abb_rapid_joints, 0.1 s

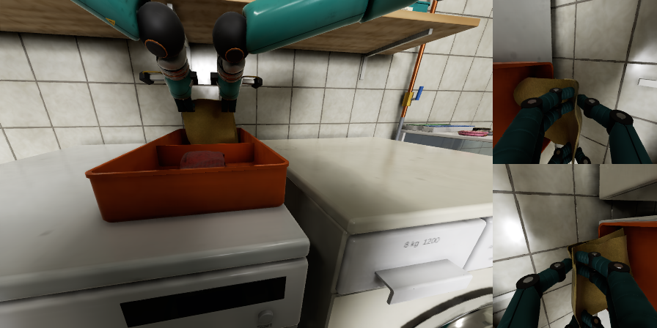R joints 118 44 -90 87 32 -64 -86, 751 -53 144, 91 0 -42, -42 3 -91, 2, tips 0 -10 144, 12 8 145, -12 9 146. L joints 132 44 -111 89 -142 56 105, 747 66 144, 91 0 -42, 42 -1 91, 0, tips 0 10 144, 12 -7 145, -12 -8 145. Torso joints 399. Base. Head -10 18. Camera 190 -16 119, 94 -16 -31, -17 -99 0
T_ROB_R: MoveAbsJ [118.4,44.5,-90.4,87.0,31.8,-63.7,-86.4], vmax, fine, tool0;
T_ROB_R: g_MoveTo 1.7;
T_ROB_R: Set_thumb [0.0,-10.2,143.9];
T_ROB_R: Set_index [11.5,7.9,144.9];
T_ROB_R: Set_middle [-11.5,9.4,145.6];
T_ROB_L: MoveAbsJ [131.7,44.4,-110.9,89.1,-142.2,55.5,104.6], vmax, fine, tool0;
T_ROB_L: g_MoveTo 0.0;
T_ROB_L: Set_thumb [0.0,9.5,143.7];
T_ROB_L: Set_index [11.5,-7.4,145.2];
T_ROB_L: Set_middle [-11.5,-7.6,145.1];
Set_torso [398.6];
Set_base [0.0,0.0,0.0];
Set_head [-9.9,17.9];

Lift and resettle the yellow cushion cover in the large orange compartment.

T_ROB_R: MoveAbsJ [118.6,43.6,-90.3,87.6,32.3,-65.0,-86.1], vmax, fine, tool0;
T_ROB_R: g_MoveTo 0.1;
T_ROB_R: Set_thumb [0.0,13.8,129.9];
T_ROB_R: Set_index [11.5,-10.0,135.9];
T_ROB_R: Set_middle [-11.5,-10.4,135.3];
T_ROB_L: MoveAbsJ [131.8,46.2,-111.1,91.5,-142.1,56.1,104.7], vmax, fine, tool0;
T_ROB_L: Set_thumb [0.0,-14.4,129.7];
T_ROB_L: Set_index [11.5,11.1,135.8];
T_ROB_L: Set_middle [-11.5,10.7,135.5];
Set_base [-0.1,0.2,0.0];
